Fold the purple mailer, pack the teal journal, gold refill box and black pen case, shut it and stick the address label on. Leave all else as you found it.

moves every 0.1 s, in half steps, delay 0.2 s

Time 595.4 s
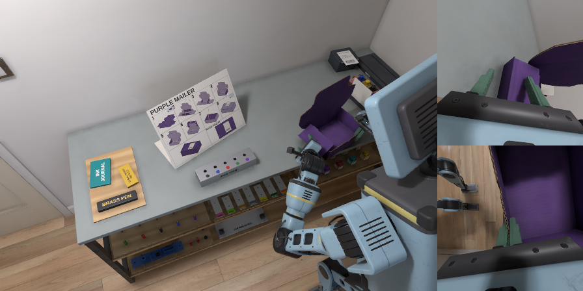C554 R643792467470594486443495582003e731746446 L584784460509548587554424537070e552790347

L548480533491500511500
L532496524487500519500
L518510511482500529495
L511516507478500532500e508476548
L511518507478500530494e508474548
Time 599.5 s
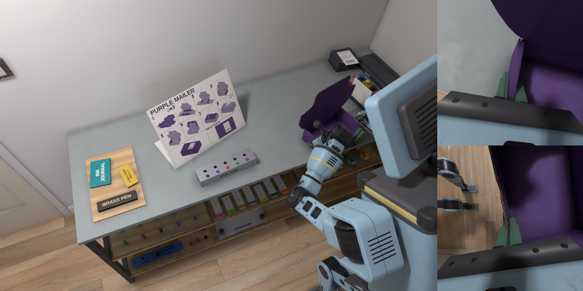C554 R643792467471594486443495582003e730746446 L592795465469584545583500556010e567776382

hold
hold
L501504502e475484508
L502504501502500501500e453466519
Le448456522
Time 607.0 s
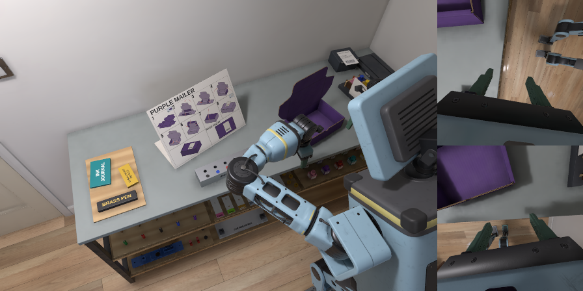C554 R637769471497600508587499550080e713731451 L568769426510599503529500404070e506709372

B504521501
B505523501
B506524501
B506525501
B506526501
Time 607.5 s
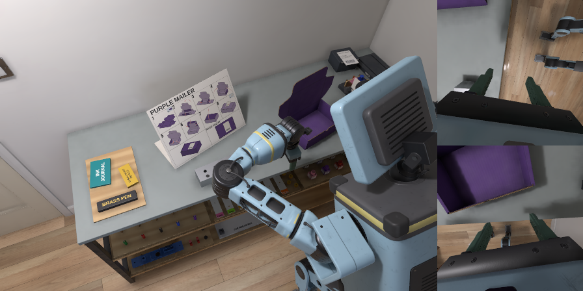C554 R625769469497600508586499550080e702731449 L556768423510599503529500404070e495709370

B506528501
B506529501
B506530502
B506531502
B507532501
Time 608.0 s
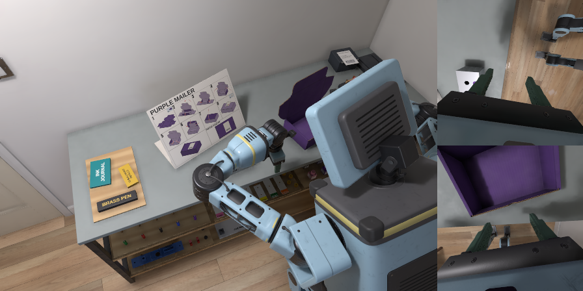C554 R609769467497600508586499551080e687731447 L540769420510599503530500404070e480709367

B507533501
B507534502
B508535502
B508536502
B508537502
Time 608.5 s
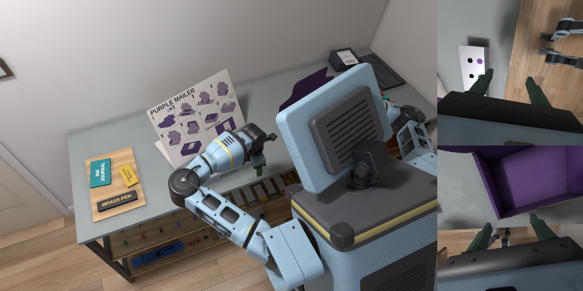C554 R591769463497600508586499551080e668731444 L522769416510599503530500405070e462709362

B508537502
B508538501
B508539501
B509539502
B509539502
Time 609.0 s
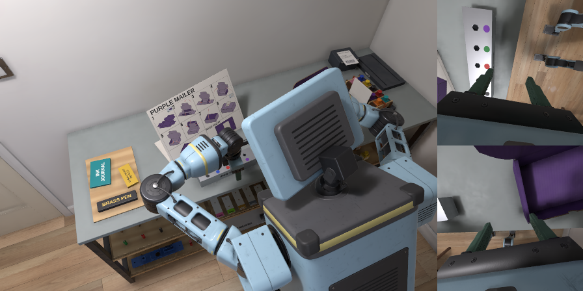C554 R570769459497600508585499552080e647731441 L501769412510599503531500405070e442709358

B509540502
B508541502
B508541502
B509541502
B509541502
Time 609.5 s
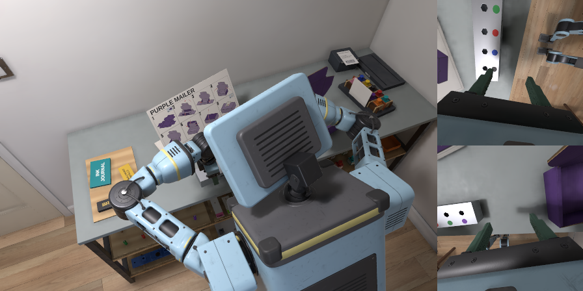C554 R547769455497600507585499553080e625731437 L478769407510599503532500405070e420709352

B509541502
B509542502
B509542502
B509541502
B509541502
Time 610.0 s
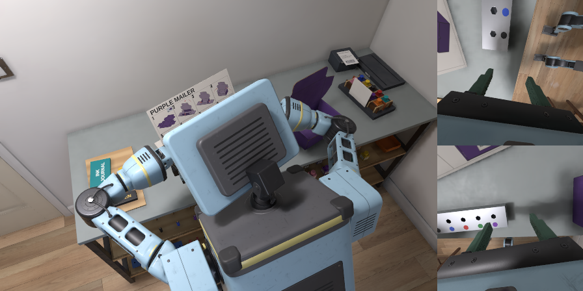C554 R523769450497600508585499553080e601731433 L455769402510599503532500405070e397709347

B509541502
B509541502
B509541502
B508540501
B508540501
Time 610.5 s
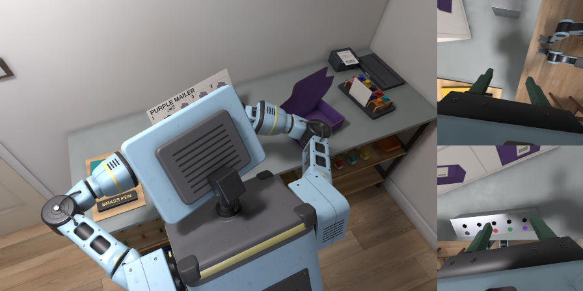C554 R500769445497600507584499554080e578731429 L432769397510599503533500406070e375709341

R502500499 B508539502
B509539502
B509538502
B508538502
B507537502
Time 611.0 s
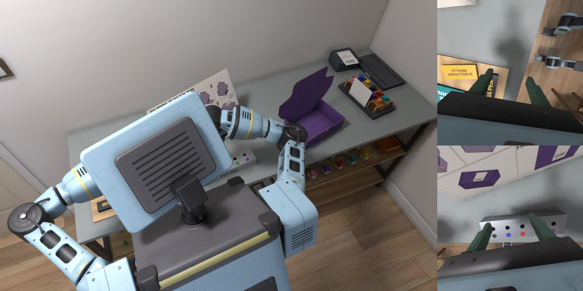C554 R478769440496600507584499554080e556731424 L410769391510599504533500406070e353709335

B508536502
B508535502
B507534501
B507534501
B507533501
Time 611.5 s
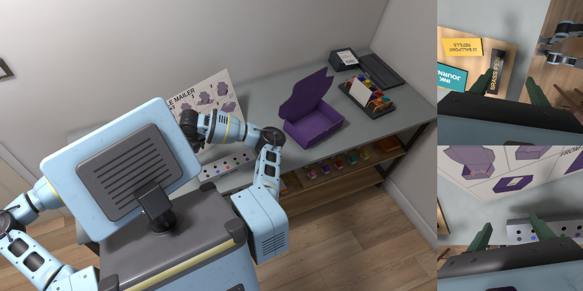C554 R457769436496600507584499555080e535731420 L390769386510599504534500406070e333709330

B507532502
B507530502
B506529501
B506528501
B506527501
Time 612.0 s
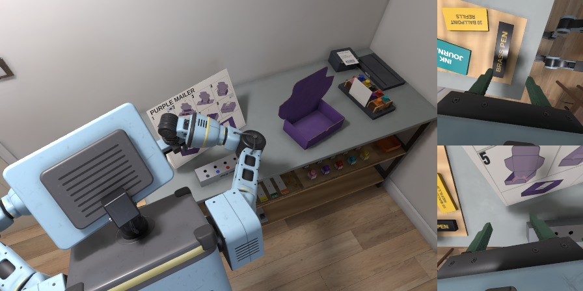C554 R439769432496600507583499555080e517731416 L372769382510599504535500406070e315709325

B506526502
B505525501
B505523501
B505522501
B504520501
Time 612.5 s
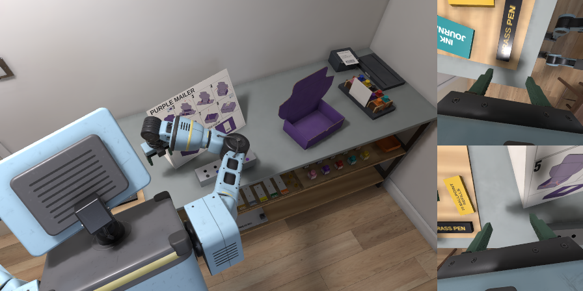C554 R424769428496600507583499556080e502731413 L358769378510599504535500406070e301709321

B504519501
B504518501
B504516501
B503515501
B503513500
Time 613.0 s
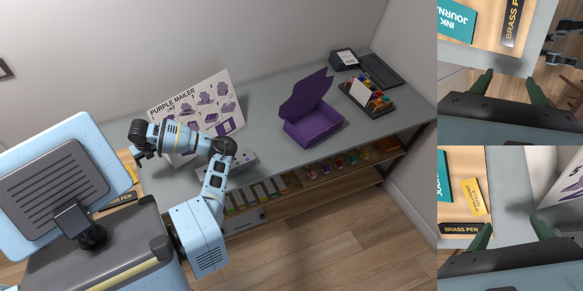C554 R413769425496600507583499556080e491731411 L347769375509599504535500406070e290709318

B502512500
B502510500
B502509501
B502507501
B501505500
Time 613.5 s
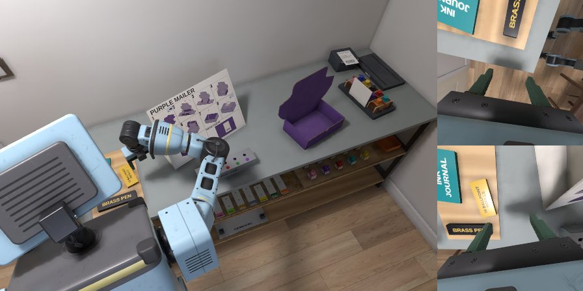C554 R407769424496600507583499556080e484731409 L340769373509599504536500407070e283709316

B501504500
hold
hold
hold
hold
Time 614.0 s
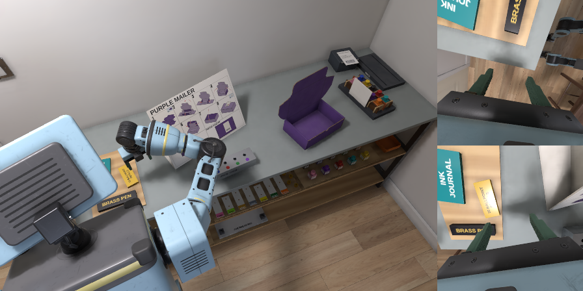C554 R404769423496600507583499556080e481731409 L338769373510599504536500407070e280709315

hold
hold
R483504520 L541500519
R470512539501502502500 L581500540
R472532538501504504500 L599500549e566496584
R482546524503502503500 L599502549e570496579
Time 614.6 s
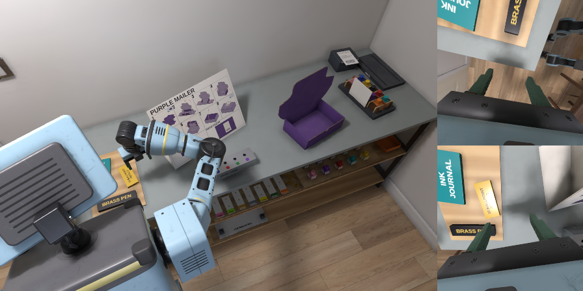C554 R403769425496600507583499556080e479731409 L341768374510599504536500407070e282710318

R491534511 L598506545e575500573
L595514544e577508566
L591530543e574518557
L581544538e572526549
L549532523e547518530
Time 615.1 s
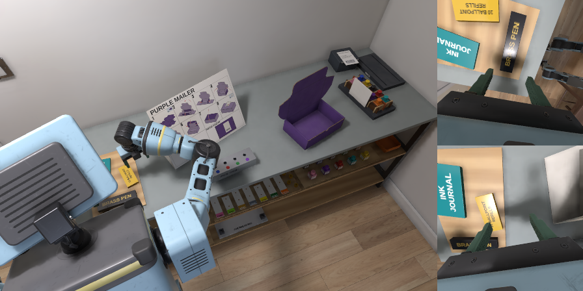C554 R398776431495599509583500555080e476734409 L368770387509600503536500407070e301710339

L516512510
hold
hold
hold
hold
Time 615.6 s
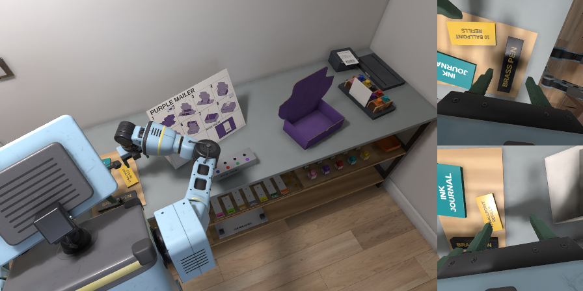C554 R398776431495599509583500555080e476734409 L379776393509599504536500407070e312713346

L496530499500500500493
L491560499500500500492
L494574500
L496568501
L500552500e504522501
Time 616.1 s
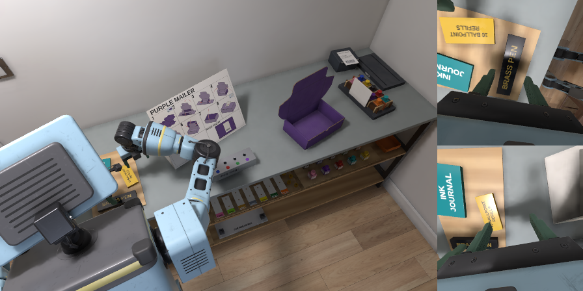C554 R399776431495599509583500555080e476734409 L378783392509599504536500407062e311717345

L500534500
L500516500
hold
hold
L500500500500502500460
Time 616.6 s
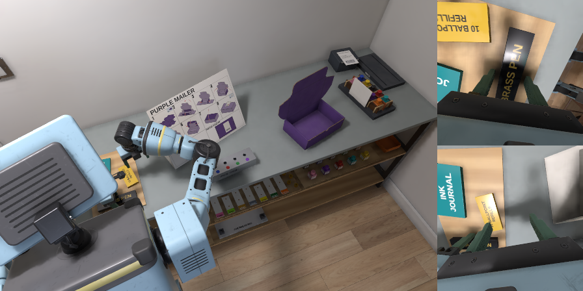C554 R399776431495599509583500555080e476734409 L378795392509599504536500407062e312723345

L500500500500502500460
L500500500500500500460
L502500499500500500460
L500494500500500500490
L500466500500500500490
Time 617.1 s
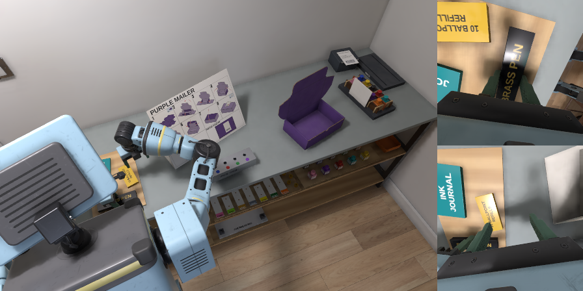C554 R398776431495599509583500555080e476734409 L377795392509599504535500406041e312723345

R495500497 L495434497500498500490
R473500485 L476426482500494500500
R448502474 L450432467500492500500
R436510468 L436440457499490498500e433458454
R441516470 L431448452499490498500
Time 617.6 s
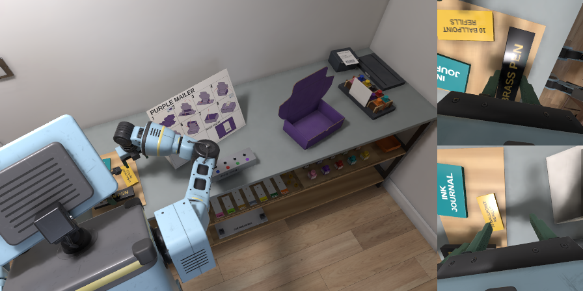C554 R396776429494599509583500555080e474734409 L375784391509600504537500407041e308718344

R466512483 L428460451498490501500
R488506493 L423474448498490501500
L421486447498488501500
L418494446500488500500e435494419
L418498446500490500500e443494417
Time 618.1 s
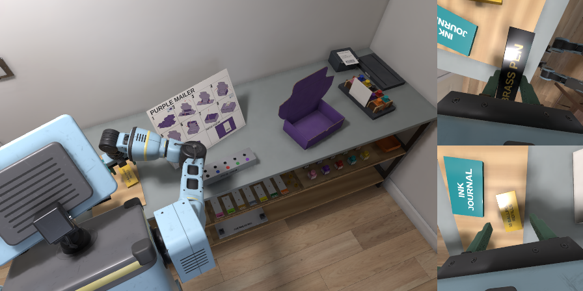C554 R385779424495599509583499555080e463736409 L357771378509599505545500411041e290710329

L418500446498490501500e449502415
L418500446498490501500e453502410
L418502444500490500500e460502405
L418498446500490500500
L426500450498490501500
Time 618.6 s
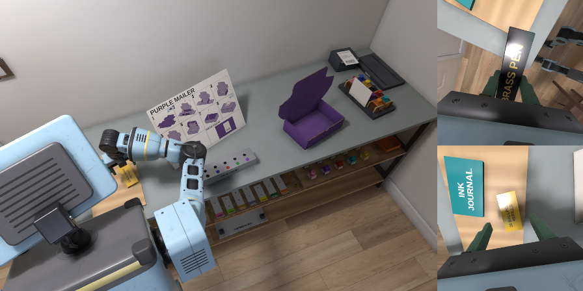C554 R385779424495599509583500555080e463737409 L334771363509599506554500416041e275710306

L455502468498494501500
hold
L500500500
hold
R500504500500500500493
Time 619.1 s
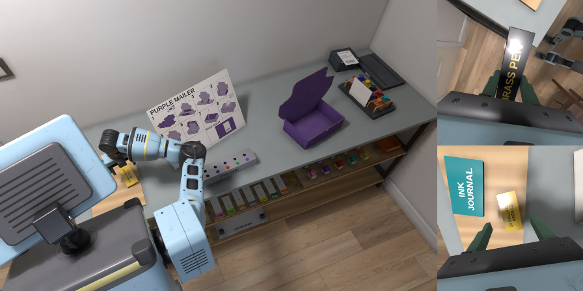C554 R385779424495599509583500555080e463736409 L320771353509599506560500420041e270711288

R502526499
R502550501500500500492
R503560503
R501558502
R500548500
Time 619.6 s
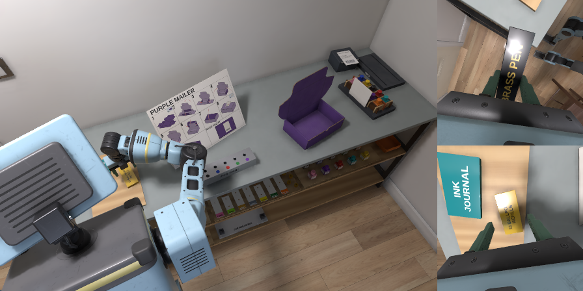C554 R385784424495599509583500555072e464739408 L320771353508599506560500420041e270711288

R499534498e504510499
R500516500
hold
hold
R500500500500500500460
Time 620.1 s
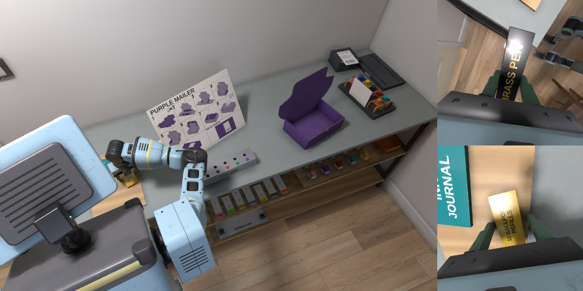C554 R385795424495599509583500555072e464743407 L320771353508599506559500420041e270712288

R500500500500500500460
R500500500500500500460
R500500500500500500460
R500500500500500500490
R500500500500500500490
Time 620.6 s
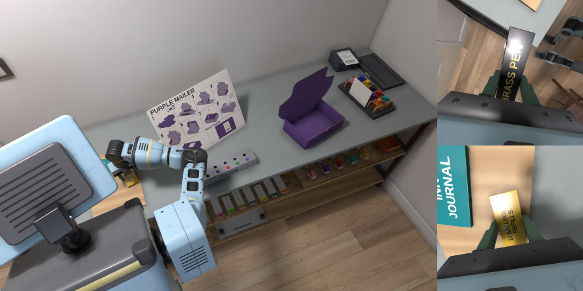C554 R385795424494599509583500555051e464743407 L320771353508599506560500420041e270711288

R500482500500500500490
R500450500
R478440503500506500500
R439460506500518500500
R409484511500528500500
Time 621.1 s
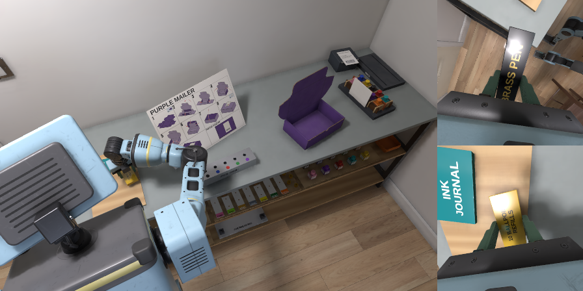C554 R385788424494599509584500555050e464741408 L320771353508599506559500420041e270711288

R399496512500532500500 L498500501
R401498512501530502500
R401498512501530502500
R423498509501524502500e414476472
R462500505502512501500
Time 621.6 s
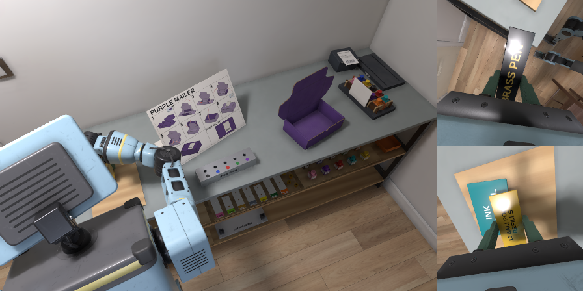C554 R361785427497600509595500532050e440738405 L320771353508599506560500420041e270711288

hold
hold
hold
R496514501
R492528502
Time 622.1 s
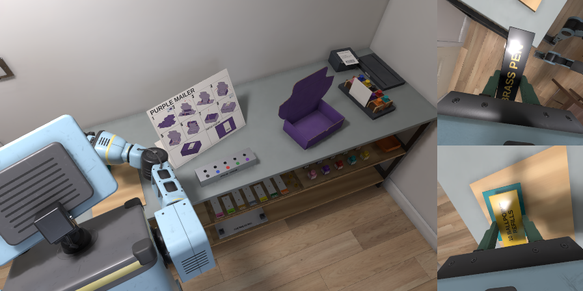C554 R353785428497599510597500524050e429735401 L320771353508599506559500420041e270711288

R494534502500502500500
R496530501500502500540
R500520500500500500540
R500506500500500500540
R501500502500500500537
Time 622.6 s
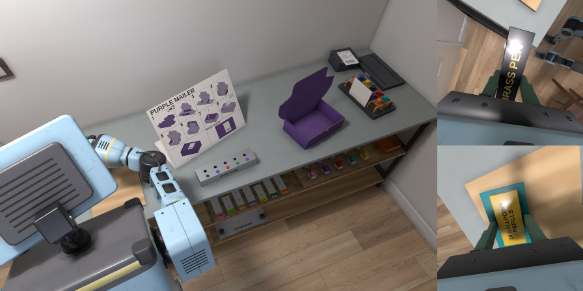C554 R352792428498599510597500523066e427737400 L320771353508599506560500420041e270711288

hold
hold
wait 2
R500504500
R500510500
R500514500
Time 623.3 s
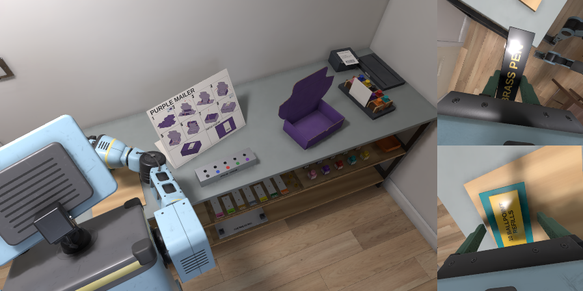C554 R352792428498599510597500523110e427738399 L320771353508599506560500420041e270711288

R500516500
R500514500
R499508498
R499504498500500500460
R500502500500500500460
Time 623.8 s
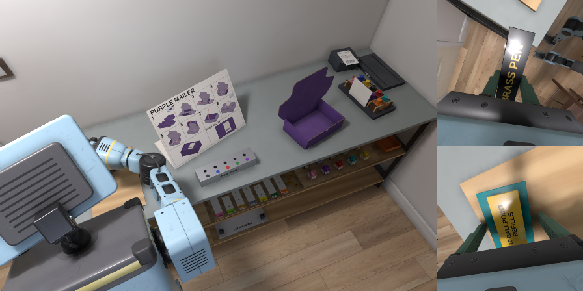C554 R352796429498599510597500523110e427739399 L320771353508599506560500420041e270711288

R500500500500500500460
R500500500500500500460
R502500499500500500490
R502502499500500500490
R500502500500500500490
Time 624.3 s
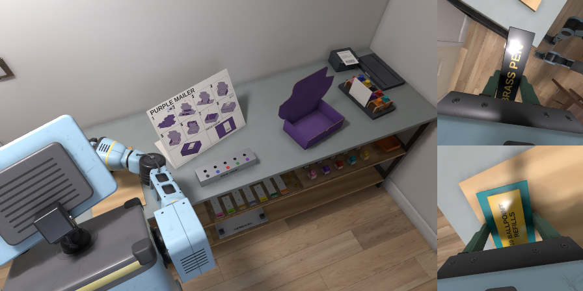C554 R352796428498599510597500523089e427740399 L320771353508599506560500420041e270711288

R500504500
hold
hold
R500506500
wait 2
R500476500
R500452500
R500456500
R500482500
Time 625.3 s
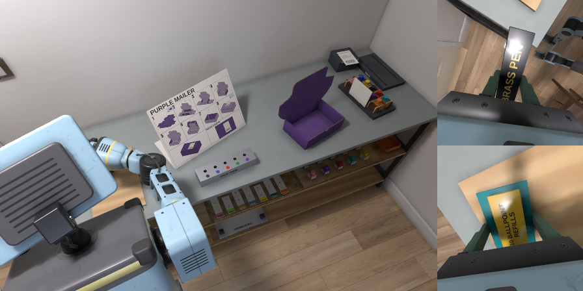C554 R352795428498599510597500523089e427739399 L320771353508599506560500420041e270711288

hold
hold
R500498500 L500498500
R500486500e495510489 L500486500502500499500e499522496
R498468501e489512476 L500470500e501540498
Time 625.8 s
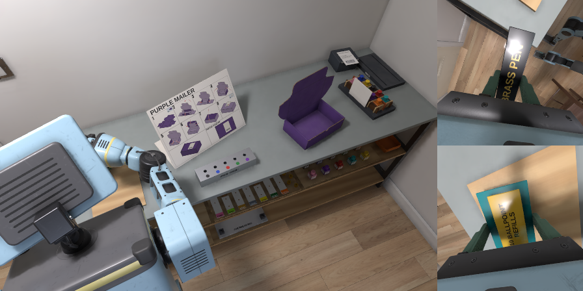C554 R352789428498599510597500523089e427737400 L320771353508599506560500420041e270711288

R498456501502500499500e484506469 L500458500e506540500
R500456500502500499500e481500466 L500458500e511532503
R502470499e482496464 L500468500e513528502
R501490498e481504466 Le515532502
R501504498499500498500e487510477 Le511530503
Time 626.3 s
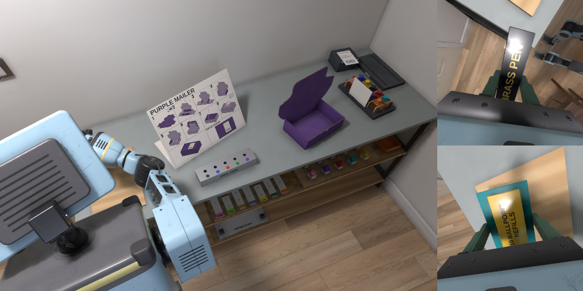C554 R352780429497599511597500523089e424738394 L320762353509599507559500420041e271719288

hold
hold
hold
R512474490500478500500 L501538498498500501500
R523450480500456500500 L501570498
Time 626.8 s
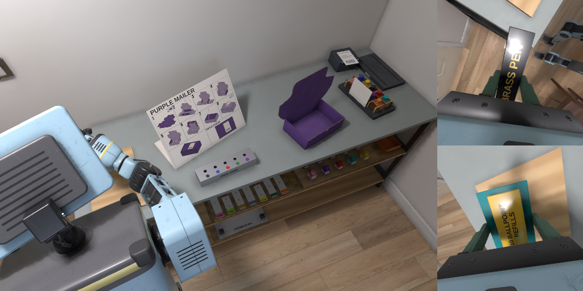C554 R352780428498599510597500523089e421739389 L320761353508599507560500420041e273724288

R528442477500448500500 L502552499
R528444475500448500500 L502516499
R528444475500446500500e538484528
R531448472500446500500e547470538
R536452468498448499500e554466538
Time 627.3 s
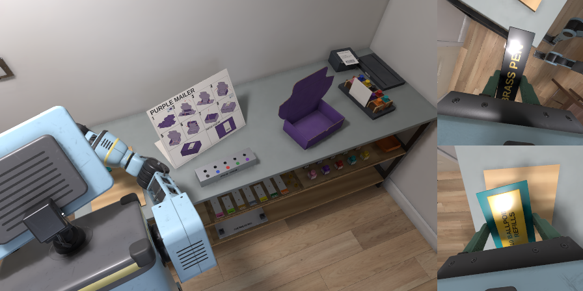C554 R357769424494599509583500555089e428740393 L320771353508599506560500420041e274728287

R541460464498448499500e557466537
R545468461500446500500e565466534
R548478458500446500500e566466530
R549486456498446499500e566466526
R551492455498446499500e565466522
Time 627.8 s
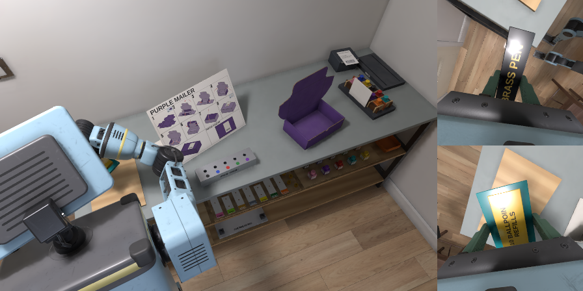C554 R367757415490599506547499588089e443732403 L320771353508599506560500420041e274728287

R551496455499448498500e564464518
R551498455500448500500e564460516
R553498454498446501500e560466511
R554498456498446499500e554482504
R552498457499448498500
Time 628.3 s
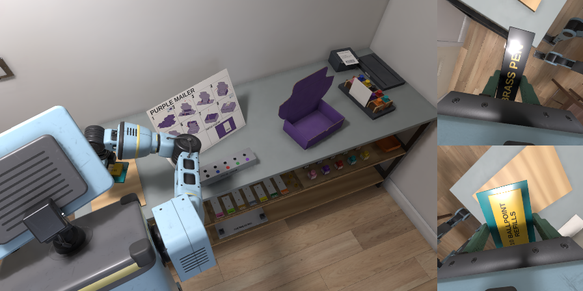C554 R381756403489599501499499600089e460723408 L320771353508599506560500420041e274728287

R551502455499448498500
R553500454500448500500
R550498459500450500500
R530500476499470498500
R510500491498490499500
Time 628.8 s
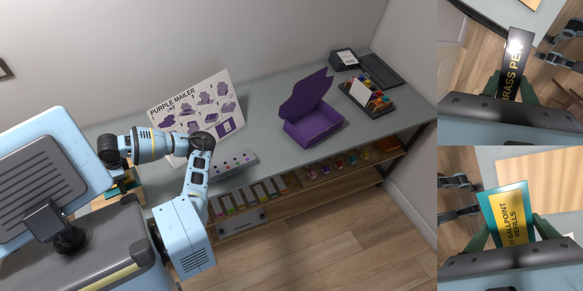C554 R395756391491599495452500588089e473721408 L320771353508599506560500420041e274728287

hold
hold
hold
B500499500
B500498500
B500497500
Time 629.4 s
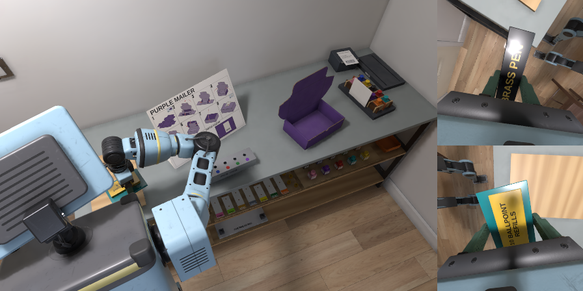C554 R399756388492599493440501580089e476722408 L320771353508600506560500420041e274728287

B499495500
B499493500
B499492500
B500491500
B500490500
